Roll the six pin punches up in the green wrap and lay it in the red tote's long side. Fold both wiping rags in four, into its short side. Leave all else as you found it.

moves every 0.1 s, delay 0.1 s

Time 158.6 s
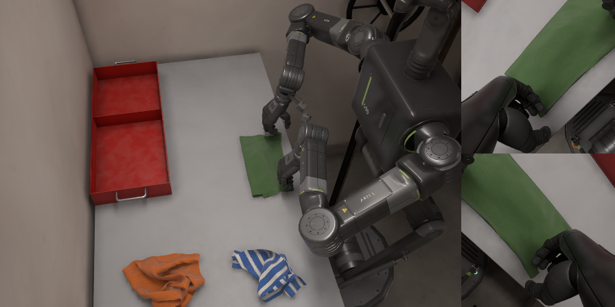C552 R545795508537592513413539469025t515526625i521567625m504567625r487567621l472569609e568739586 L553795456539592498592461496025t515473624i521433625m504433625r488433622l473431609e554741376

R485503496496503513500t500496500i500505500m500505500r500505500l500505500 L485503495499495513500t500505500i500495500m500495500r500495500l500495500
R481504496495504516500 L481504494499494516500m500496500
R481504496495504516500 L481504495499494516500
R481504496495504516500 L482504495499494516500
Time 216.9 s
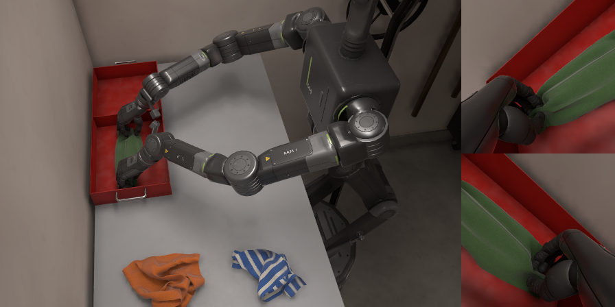C552 R412804512495600499403495476009t515534625i521558626m504559625r487555622l472560610e500751566 L419804461495600500599505509000t517451618i521438625m504442623r487440622l473439609e509739419

Rt500505500i500493500m500495500r500495500l500494500 Lm501507497l500503500
Rt500506500i500491498m500494500r500495500l500494500 Lt504478487i501523491m501508497r500502500
R502501500t500507500m500494500r500496500l500494499 Lt504477487r500502500l500502500
Rt500503499i500495499m500494499l500495499 Li501524490
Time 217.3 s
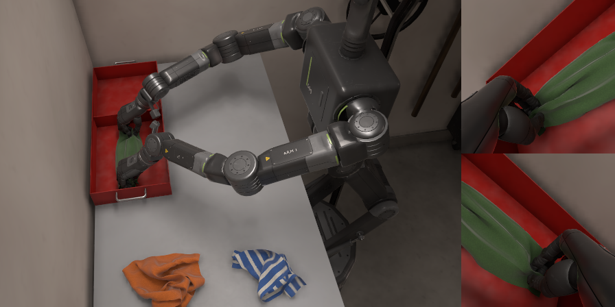C552 R411804512495600498403495476002t515536626i521552626m504554626r487549622l472553610e500751566 L419804461495600500599505509000t517451619i521439625m504443624r487444622l472442609e509739419

Rm500493499 Lt502477486m500508497l500502500
Rt501523492i498487495m500493496 Lt501478487i493522491r500502500
Rt504538483i497481491m501491494 Lt501480489i489517493l500502500
Rt506548474i497475487m501488492 Lt502479488i492519492m501507497
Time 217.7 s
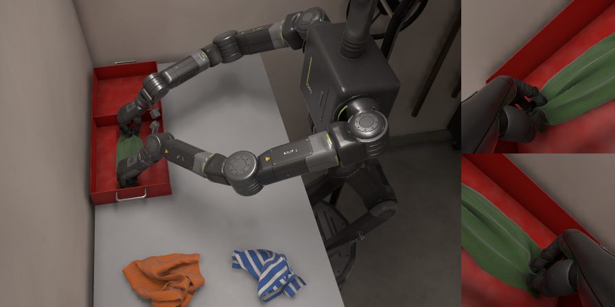C552 R412804511495600498403495476001t515535626i521551626m503552626r487547622l472549609e500751566 L419805461495600500599505509000t516448618i524440626m503445623r487446622l472444609e509739419

Li498524490
Lt505479487i497526489m502509496r500501500l500501500
hold
Rt506545474 Lm501510496
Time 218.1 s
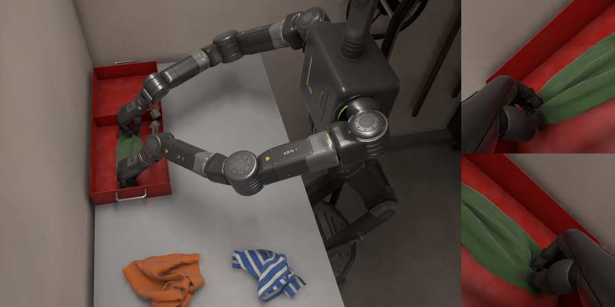C552 R412804512495600498403495476000t515538625i521552626m501551625r487547622l472549609e500751566 L419804461495600500599505509000t516447618i523439626m503444624r487448622l472446609e509739419

hold
R501501500 L501499499t504478487
R500498500 L500496499500500501500r500501500l500501500
R500495500 L500493498t504478486
R499492500500500501500 L500491499t504478486i496527488m502511495
R500490499 L500490499
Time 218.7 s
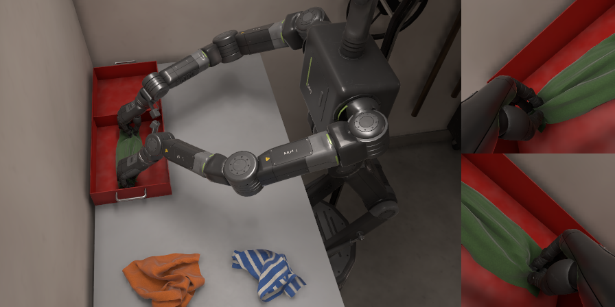C552 R411803512495600499403495476000t515538625i521552626m501551625r487547622l472549609e500751566 L419803461494600500599506509000t516447618i523438627m503444625r487448622l472447609e509738418

R500489499 L500490499500500501500
R499490499 L499490499
R498490499500500501500 L499490499
R498490499 L498490499500500501500
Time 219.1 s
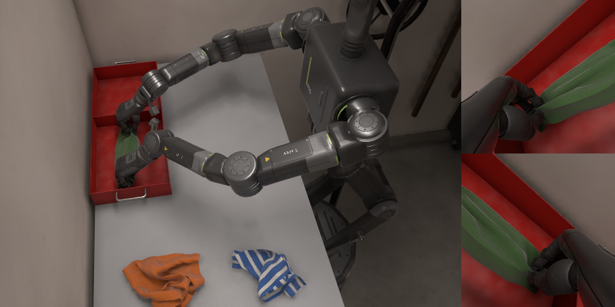C552 R411800511495600499403494476000t515538625i521552626m501551625r487547622l472549609e499749567 L418800461494600500599506509000t516447619i524439627m503444625r487448622l472447609e509736418

R497489499500500502500 L498491498
R496489499 L497490498500500502500
R495489499499500502500 L496490498500500502500
R495490498499500502500 L495490498500500503500
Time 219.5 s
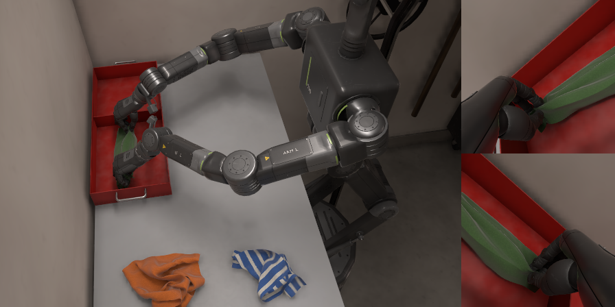C552 R409796511493600498403492476000t515538625i521552626m501551625r487547622l472549609e499748566 L416796461492600500599508509000t516447619i524439627m503444625r487448622l472447609e508735417

R495491498499500502500 L495490498
R494491498500500502500 L495490498500500502500
R494490499500500502500 L495490499500500502500
R495490498500500502500 L495491498500500503500e497494503
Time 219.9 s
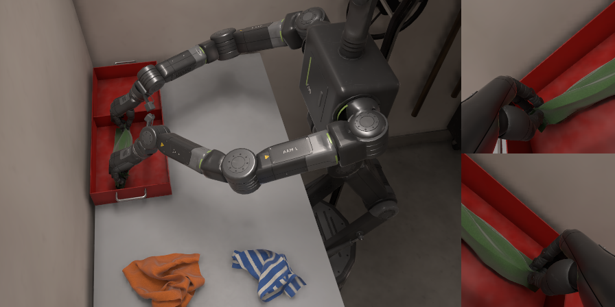C552 R406793511490599497403490476000t515538625i521552626m501551625r487547622l472549609e498747565 L413793460489599499599511509000t516447619i524439627m503444625r487448622l472447609e508734418

R495490498499500502500 L495491498
R495491498499500502500 L496491497500500502500
L499493499
hold
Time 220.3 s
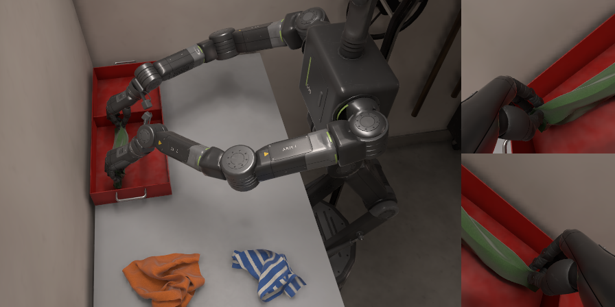C552 R403790510488599496404487477000t515538625i521552626m501551625r487547622l472549609e497746564 L411790460487599499599513509000t516447619i524439627m503444625r487448622l472447609e507732419

R501497500
hold
hold
hold
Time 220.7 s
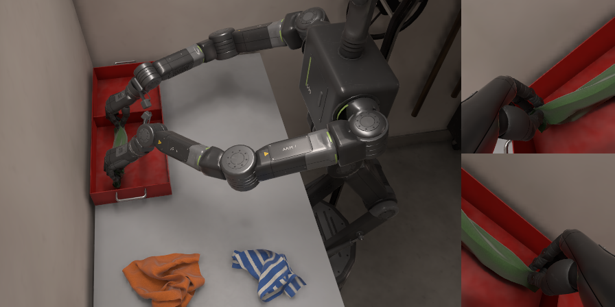C552 R403790510487599496404487477000t515538625i521552626m501551625r487547622l472549609e497746564 L411790460486599499599514509000t516447619i524439627m503444625r487448622l472447609e507732419

hold
R500495499500500501500 L500496499
R499492499 L499493499500500501500
R497490499 L498490499
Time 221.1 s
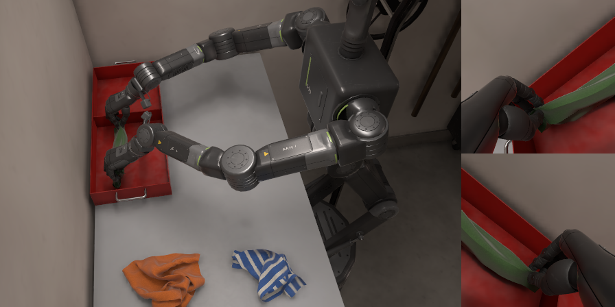C552 R402790510487599496404486477000t515538625i521552626m501551625r487547622l472549609e497746564 L410790460486599499599514509000t516447619i524439627m503444625r487448622l472447609e507731419

R497491499500500501500 L499490498
R497493498 L499493498500500501500
R498496498500500501500 L499496498
R500501499 L500501498
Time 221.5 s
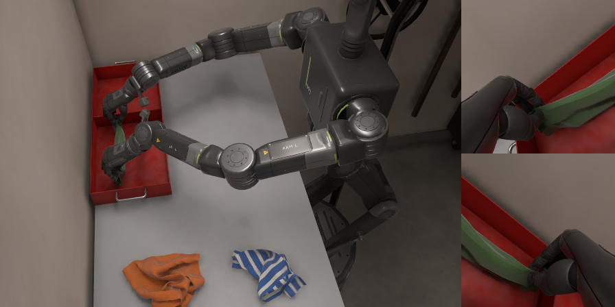C552 R401787510486599496404486477000t516538625i521552626m501551625r487547622l472549609e496745563 L409787460485599499599515509000t516447619i524439627m503444625r487448622l472447609e507731419

R501506500 L502506499500500501500
R503508500 L503508500
R504508500e500501499 L504508500
R505509499 L505509500500500499500
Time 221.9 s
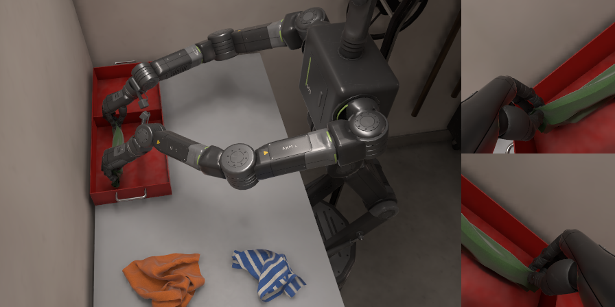C552 R401790510486599496404485477000t515538625i521552626m501551625r487547622l472549609e496746563 L409790460484599499598516509000t516447619i524439627m503444625r487448622l472447609e507732420

R505509500500500499500 L506510500
R506508500 L506509500500500499500
R506508500501500498500 L506508500500500499500
R507508500 L506508500
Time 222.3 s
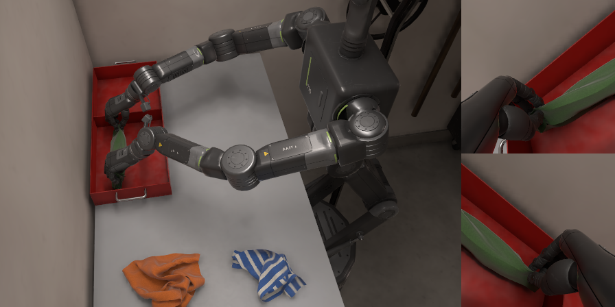C552 R402794510487599496404486477000t515538625i521552626m501551625r487547622l472549609e497747563 L411794460486599499599514509000t516447619i524439627m503444625r487448622l472447609e508734420

R507508500 L507508500501500499500
R507507500500500499500 L507508500501500498500
R506506500 L506506500
R506506501501500498500 L506506501500500499500
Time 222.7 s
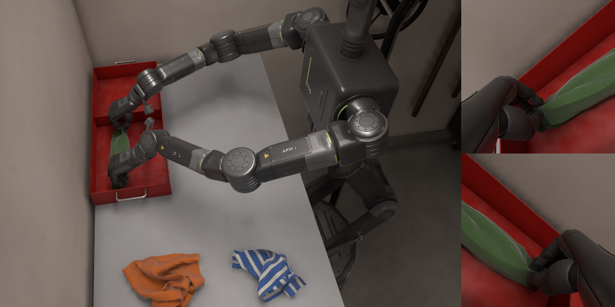C552 R404798510489599497404488477000t515538625i521552626m501551625r487547622l472549609e498749564 L413798460488599499599512509000t516447619i524439627m503444625r487448622l472447609e508736420

R506506501 L507505501500500499500
R507505500 L507505500500500498500
R507505500500500499500 L507505500
R506505501500500498500 L507506500
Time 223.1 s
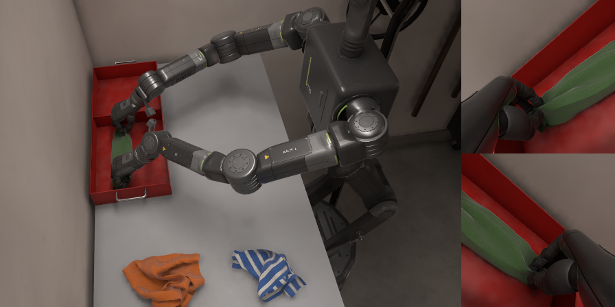C552 R407801511490599498403490476000t515538625i521552626m501551625r487547622l472549609e499750565 L415801461490600499599510509000t516447619i524439627m503444625r487448622l472447609e509737419

R506504501 L507505500500500499500
R504503500
L502500499
hold
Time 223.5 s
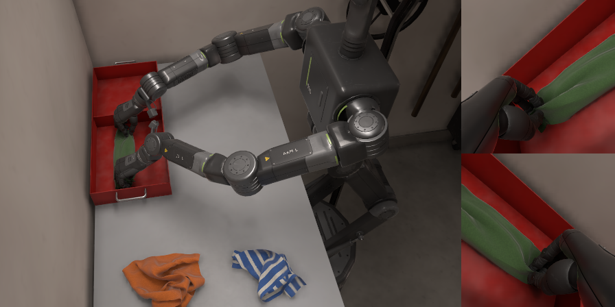C552 R408803511492600497403491476000t515538625i521552626m501551625r487547622l472549609e499751565 L417803461491600499599509509000t516447619i524439627m503444625r487448622l472447609e509738419

hold
R502498499
hold
hold
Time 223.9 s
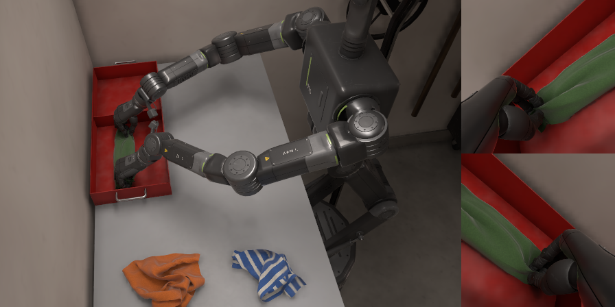C552 R408803511492600497403492476000t515538625i521552626m501551625r487547622l472549609e499751565 L417803461491600499599509509000t516447619i524439627m503444625r487448622l472447609e509738419

hold
R499496499 L499496499
R496493499500500501500 L497493498
R494491498 L496491498500500501500
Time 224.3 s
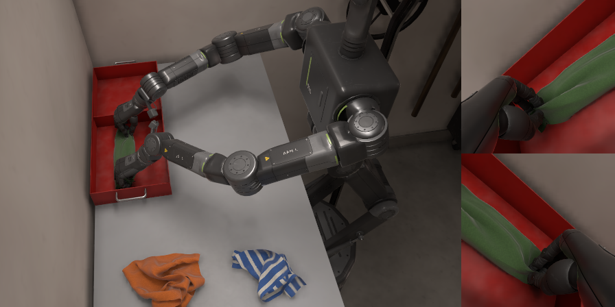C552 R408802511492600498403492476000t515538625i521552626m501551625r487547622l472549609e499750565 L416802461491600499599509509000t516447619i524439627m503444625r487448622l472447609e509738420

R494491498500500501500 L496491498500500502500
R495491498500500501500 L496491499
R495491498500500502500 L495492499
R495493498 L495493499500500501500
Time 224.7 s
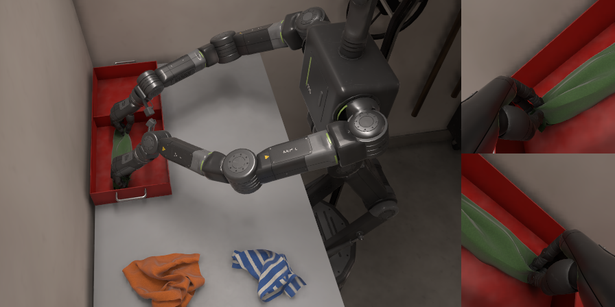C552 R405799511491600497403490476000t515538625i521552626m501551625r487547622l472549609e498749563 L414799460490599499599510509000t516447619i524439627m503444625r487448622l472447609e508736421

R495495498 L496496498500500502500
R497500499500500501500 L498500498
R499504499 L500505498
R501507499 L501507499
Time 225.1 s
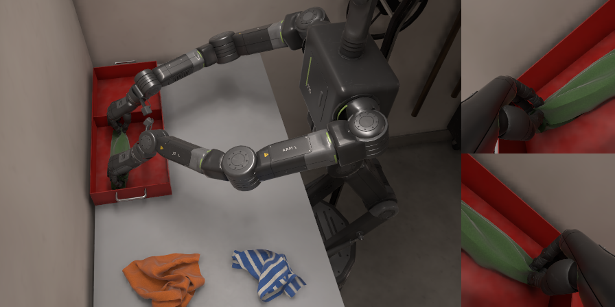C552 R403799510489599497403489476000t515538625i521552626m501551625r487547622l472549609e497749562 L412799460488599499599512509000t516447619i524439627m503444625r487448622l472447609e508737422

R501506499 L501507500
R501504500
hold
hold
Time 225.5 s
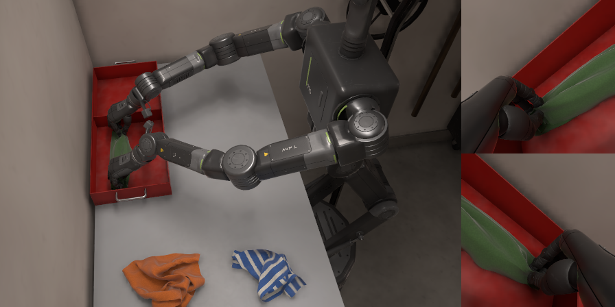C552 R403801510489599497404488476000t515538625i521552626m501551625r487547622l472549609e497749561 L412801460488599499599512509000t516447619i524439627m503444625r487448622l472447609e509738423

hold
hold
R501499499t505541478i497476489m504490495r500501500l500502501 L501499499t503481489i496524490m501509496r500499500l500499500
Rt502523490i499490495m503498497r500508501l499507501 Lt501497498i496514495m501502498r500494500l500494500
Rt500500498i500508500m501509500r500512501l500514501 Lt499517504i496501498m501494500r500489500l500491500
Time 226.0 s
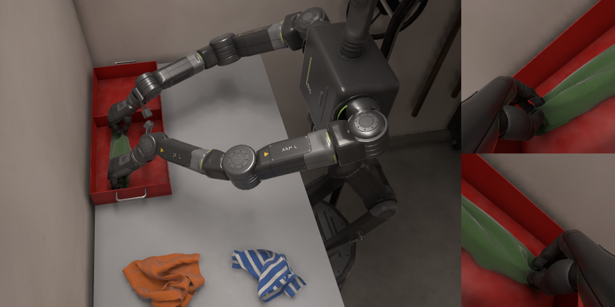C552 R403801510489599497404488476000t516538625i522553626m504553626r487549622l472551610e497750561 L411801460488599499599512509000t517447619i528441626m504444625r487447622l472445609e509738424

Rt499491499i499511500m500512500r500515500l500517500 L502498499t498524505i494495499m500492500r501491499l500488500
Rt498488500i499514500m500512500l501511500 Lt499527506i497495499m500492501r500492500
Ri499509499r500507499l501506499 Lt499516503i498495500r500495500
Rt500496500i500502499m500502500 Lt500505501i499498500m500499500
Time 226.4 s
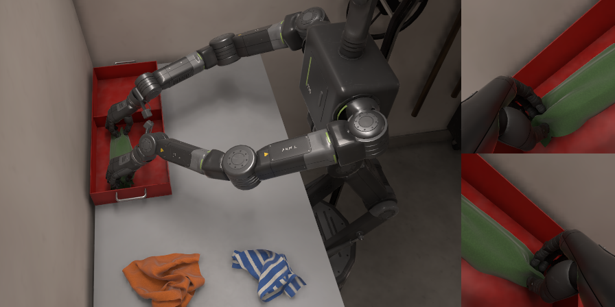C552 R402801510489599497404488476022t515529624i521567626m504566625r487564622l472567610e497750561 L411801460488599499599512509023t515473624i521435625m504435625r488436622l472434609e509738423

Rm500499500 Lt500499500
Rt500501500 Lt500497500
R501497499 L501498499
hold
R501497499 L501497499
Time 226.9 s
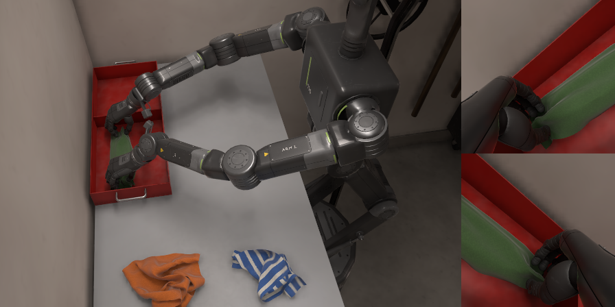C552 R402801510489599497404488476021t515529624i521565625m504565625r487565621l472568609e497749561 L411801460488599499599512509021t515471624i521435625m504435625r487435622l472433609e509738423

R501497499
L501497499
R501497500 L502497499
R502497500 L502497500
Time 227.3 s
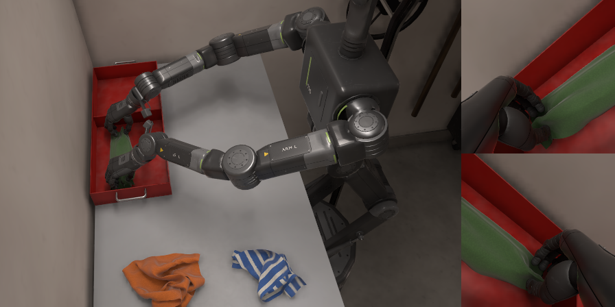C552 R402801510489599497404488476021t515529624i521565625m504565625r487565621l472568609e497749561 L411800460488599499599512509021t515471624i521435625m504435625r487435622l472433609e509737423

R501496500 L502496499
R501495499 L501495500
R501491499 L501492499e498493499
R501487499 L501488500
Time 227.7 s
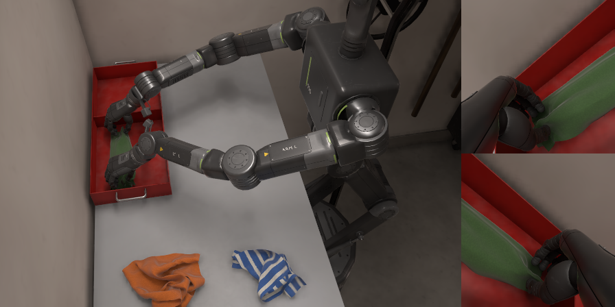C552 R402799510489599497404488476021t515529624i521565625m504565625r487565621l472568609e497749561 L411799460488599499599512509021t515471624i521435625m504435625r487435622l472433609e508736423

R501483500 L502484499
R501482500 L502482499
R503482500e497491504 L503482498
R505481499500500499500 L504480500
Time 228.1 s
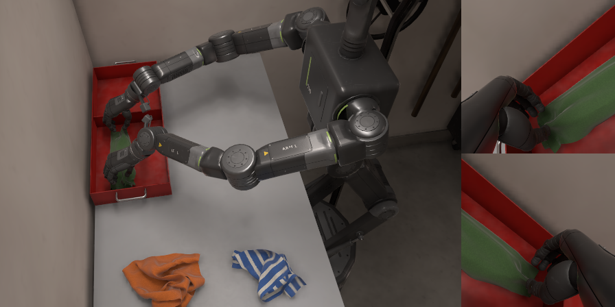C552 R402793510489599497404488476021t515529624i521565625m504565625r487565621l472568609e496746563 L411793460488599499599512509021t515471624i521435625m504435625r487435622l472433609e507733420

R510478500500500498500 L509478500501499498500
R516474502501500497500 L516475501501500497500
R521472503501500496500 L520472502500500496500
R523471503501500496500 L522471503500500496500
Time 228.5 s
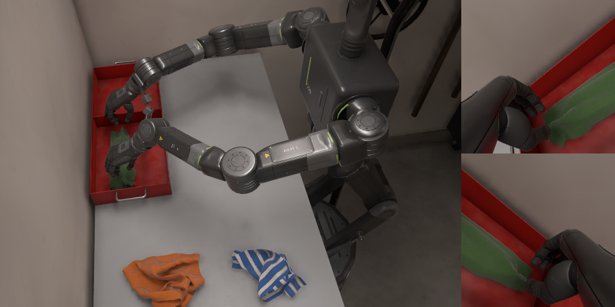C552 R408783511492600498403492477021t515529624i521565625m504565625r487565621l472568609e497743568 L416783461491600499599509509021t515471624i521435625m504435625r487435622l472433609e508728413

R519477502501500497500 L518477502501500496500
R510487501501500498500 L510487501
R503496499
hold
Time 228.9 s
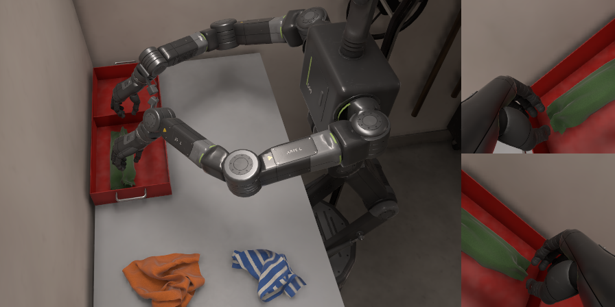C552 R413777512495600499403495477021t515529624i521565625m504565625r487565621l472568609e497741571 L421777461495600500599505509021t515471624i521435625m504435625r487435622l472433609e508726410

hold
hold
L502498499
hold
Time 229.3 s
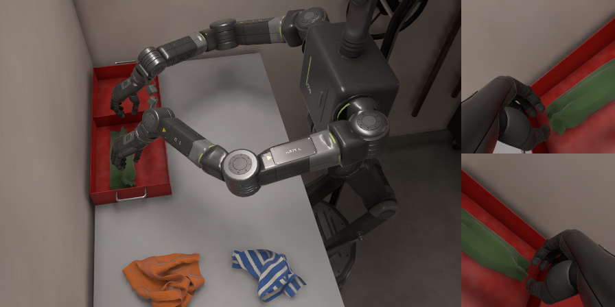C552 R413777512495600499403495476021t515529624i521565625m504565625r487565621l472568609e497741571 L421778461495600500599505509021t515471624i521435625m504435625r487435622l472433609e508726410

R502498499
hold
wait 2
R500499496500500499500t500494500i500505500m500506500r500506500l500505500 L514495489t500506500i500494500m500494500r500494500l501493500
R498499493t500489500i500511500m500511500r500511500l500511500 L527491479t500512500i500489500m500488500r500489500l501488500e510495465
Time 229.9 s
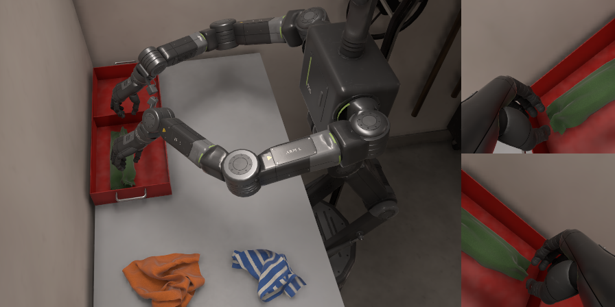C552 R413777512495600499403495477021t515529624i521565625m504565625r487565621l472568609e497741570 L421777461495600500599505509021t515471624i521435625m504435625r487434622l472433609e508726408

R498499489501500499500t500484500i500516500m500516500r500516500l501513500 L534489471500500499500t500512500i500488500m500488500r500489500l500488500e515494457
R498499489501501499500t500482500i500518500m500517500r500517500l500517500 L535489471r500493500e516493460
R498499490501501498500t500486500i500513500m500513500r500513500l500513500 L534490472r500497500
R497500491 L534490473
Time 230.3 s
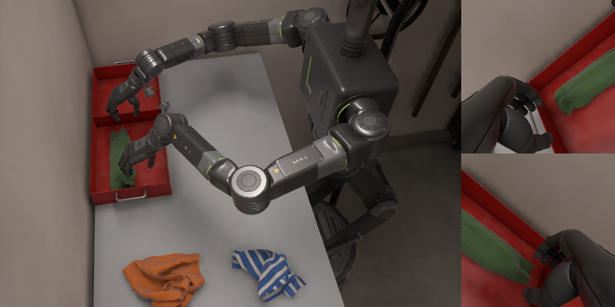C552 R411778508498600500403498477058t515511625i521584626m504583625r487584622l472586609e495740566 L434774450495600500599505509046t515483624i521422625m504423625r487423622l472420610e515723391

R497500490500500498500 L534489474500500499500
R498501489 L534489474500500498500
R497502485500501499500 L535490476500499498500
R496504480501502499500 L535490480500499498500
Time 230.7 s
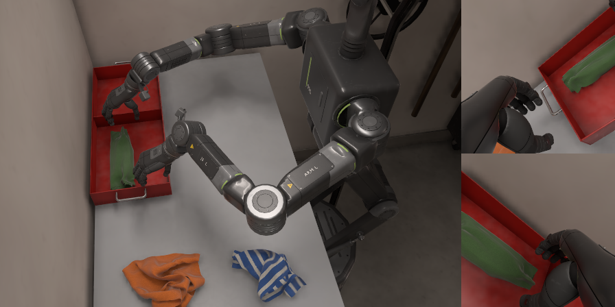C552 R410778504500600500403500477068t515505625i521588625m504588625r487589621l473589609e493740560 L447770440496600500599504509047t515484624i521422625m504422625r487422622l472420610e524722377

R495506476 L535491483500498498500e521494477
R496507475500502500500 L535491484500498498500e520491479
R496507475500502500500 L535491485500498498500
R495508475500503500500 L536491486500498498500
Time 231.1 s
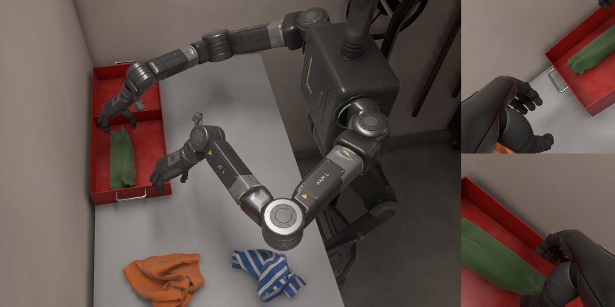C552 R407781495502600500402502480068t515505625i521588625m504588625r487589621l473589609e490740550 L461766433498600500599502512047t515484624i521422625m504422625r487422622l472420610e532719368

R495508476 L534491487500498498500
R496511479500502500500 L532491487
R498513485 L526493491500499499500
R498512491 L519495494
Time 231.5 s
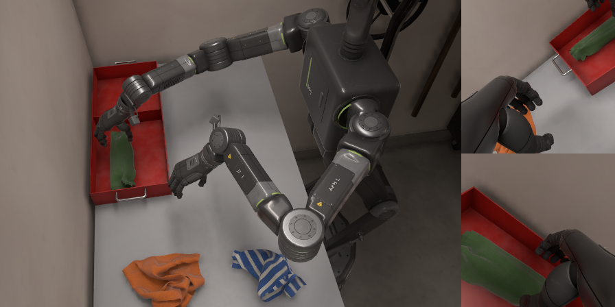C552 R405786485503600500401503483068t515505625i521588625m504588625r487589621l473589609e489739539 L474763427499600500599501514047t515484624i521422625m504422625r487422622l472420610e540718361

R498513496500500499500 L514496497
R498513498 L513496497
R499514498 L513496498
R500513498500500500500 L512496497
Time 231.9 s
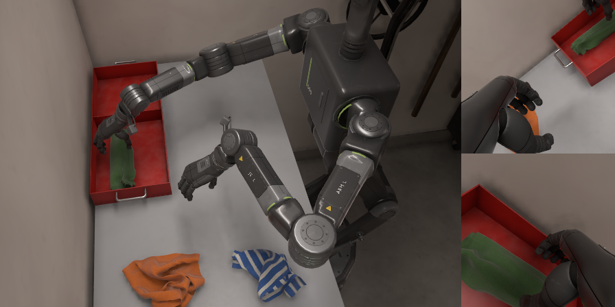C552 R404791483504600500402504483068t515505625i521588625m504588625r487589621l473589609e490740534 L479762425500600500599500515047t515484624i521422625m504422625r487422622l472420610e544718359

R501508499 L508497499
hold
R500499502
hold
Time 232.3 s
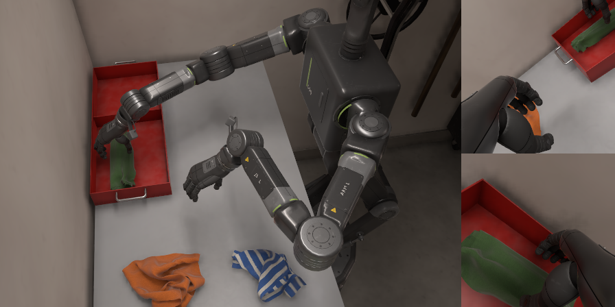C552 R404795482504600501402504483068t515505625i521588625m504588625r487589621l473589609e490741533 L482761424500600500599500515047t515484624i521422625m504422625r487422622l472420610e546717358

hold
L502499501
hold
R501499502 L501499501
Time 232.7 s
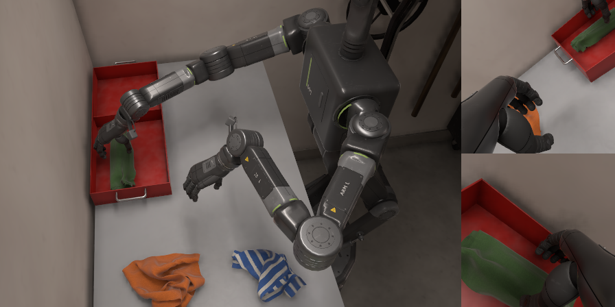C552 R404795482504600500402504483068t515505625i521588625m504588625r487589621l473589609e490741533 L482761424500600500599500515047t515484624i521422625m504422625r487422622l472420610e546717358

hold
hold
hold
R501506502
R501512502
